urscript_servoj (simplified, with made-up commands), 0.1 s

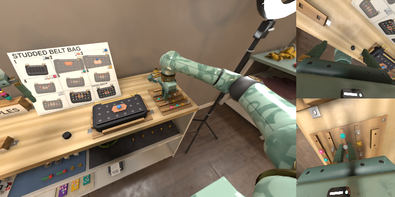R joints 82 46 -68 90 117 -120 -8, 556 -279 870, 0 1 -100, 100 0 0, 14. L joints 104 47 -73 84 143 -140 112, 563 309 1020, 0 0 -100, 35 -94 0, 110. Torso joints 243. Base. Camera 184 -30 1281, 67 -27 -70, -37 -93 0
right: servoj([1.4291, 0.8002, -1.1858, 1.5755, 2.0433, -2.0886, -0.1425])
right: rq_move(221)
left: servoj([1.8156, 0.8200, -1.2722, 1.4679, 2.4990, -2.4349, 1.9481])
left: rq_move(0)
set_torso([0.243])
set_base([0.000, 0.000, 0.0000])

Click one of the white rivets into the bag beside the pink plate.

right: servoj([1.4601, 0.8026, -1.1925, 1.5781, 2.0796, -2.1144, -0.1228])
right: rq_move(238)
set_base([0.000, 0.000, 0.0001])
